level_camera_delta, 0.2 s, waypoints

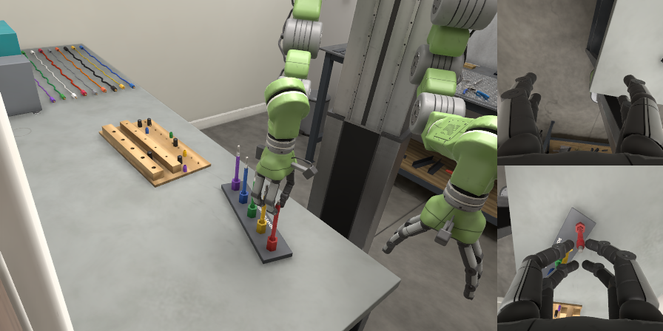R 95 522 656, -1 100 0, -57 0 -82, 16, tips 18 -16 146, 18 15 146, -18 10 144, -18 -10 144. L 379 493 469, 0 100 0, -76 0 65, 126, tips 18 74 147, 18 -74 147, -18 -74 147, -18 74 147. Base. Camera 670, 4 54 84, 100 -8 0

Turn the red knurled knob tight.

R498500498500490500502t500499500i500501500m500508502r500492502 L500499500500500500500 B500500500
